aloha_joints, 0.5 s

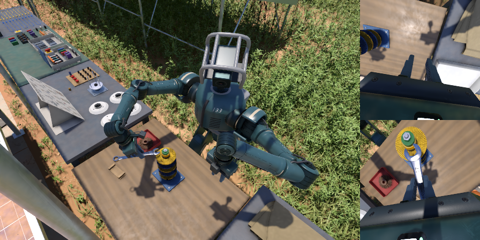R joints 111 12 -102 55 -49 102 -104, 510 -56 1047, -31 19 -93, 52 85 0, 18. L joints 117 62 -85 114 -65 111 -125, 361 271 1084, 1 -1 -100, 4 100 -1, 30. Torso joints 324. Base. Camera 748 479 1836, -47 -52 -72, -73 69 -2
[2.050, 1.088, -1.476, 1.985, -1.135, 1.929, -2.188, 0.28, 1.931, 0.218, -1.780, 0.953, -0.848, 1.778, -1.818, 0.16, 0.324, 0.000, 0.000, 0.000]

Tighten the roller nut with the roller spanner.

[2.048, 1.098, -1.475, 1.980, -1.137, 1.937, -2.192, 0.28, 1.940, 0.235, -1.764, 1.046, -0.839, 1.759, -1.782, 0.00, 0.324, 0.000, 0.000, 0.000]
